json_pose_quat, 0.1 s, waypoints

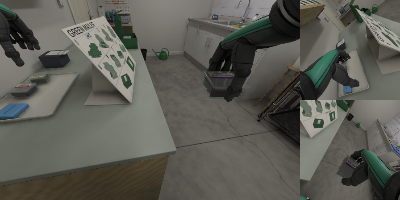R 438 -162 1035, 0 0 -100, 100 -2 0, 66, tips 16 5 125, 21 87 125, 5 87 125, -13 86 122, -28 85 109. L 538 340 1073, 10 3 -99, -95 -28 -11, 83, tips 15 2 125, 21 -96 126, 4 -96 125, -13 -96 121, -28 -97 106. Base. Head 0 24. Camera 215 0 1174, 76 0 -65, 0 -100 0
{"right": {"position": [0.438, -0.162, 1.035], "rotation": [0.001, 0.713, 0.701, -0.003], "gripper": 0.066, "thumb": [0.016, 0.005, 0.125], "index": [0.021, 0.087, 0.125], "middle": [0.005, 0.087, 0.125], "ring": [-0.013, 0.086, 0.122], "little": [-0.028, 0.085, 0.109]}, "left": {"position": [0.538, 0.340, 1.073], "rotation": [0.044, -0.799, 0.599, -0.030], "gripper": 0.083, "thumb": [0.015, 0.002, 0.125], "index": [0.021, -0.096, 0.126], "middle": [0.004, -0.096, 0.125], "ring": [-0.013, -0.096, 0.121], "little": [-0.028, -0.097, 0.106]}, "base": [0.000, 0.000, 0.000], "head": [0.001, 0.422]}

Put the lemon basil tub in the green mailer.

{"right": {"position": [0.438, -0.162, 1.034], "rotation": [0.002, 0.715, 0.699, -0.001], "gripper": 0.051, "thumb": [0.016, 0.020, 0.125], "index": [0.021, 0.078, 0.125], "middle": [0.005, 0.083, 0.124], "ring": [-0.013, 0.085, 0.122]}, "left": {"position": [0.575, 0.382, 1.057], "rotation": [0.040, -0.785, 0.617, -0.025], "index": [0.021, -0.095, 0.125], "middle": [0.004, -0.095, 0.125], "ring": [-0.013, -0.097, 0.121]}, "base": [0.000, 0.000, -0.001], "head": [0.005, 0.422]}
